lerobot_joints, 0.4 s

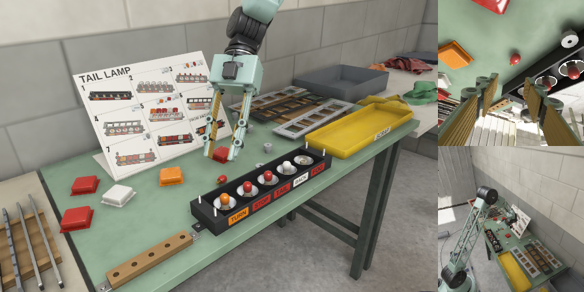R joints 19 35 111 51 55 -136, 744 -23 88, 12 63 -77, -98 19 0, 50. Torso joints 25. Base. Camera 606 619 444, 19 -86 -46, -98 -19 -5
{"j1.pos": 19.3, "j2.pos": 34.7, "j3.pos": 110.5, "j4.pos": 51.0, "j5.pos": 54.7, "j6.pos": -136.2, "grip.pos": 28, "t1.pos": 25.4, "forward.pos": 0.0, "left.pos": 0.0, "turn_left.pos": 0.0}

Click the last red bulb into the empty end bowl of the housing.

{"j1.pos": 22.9, "j2.pos": 34.5, "j3.pos": 119.5, "j4.pos": 71.5, "j5.pos": 52.0, "j6.pos": -146.4, "grip.pos": 30, "t1.pos": 25.4, "forward.pos": 0.1, "left.pos": 0.1, "turn_left.pos": 0.0}
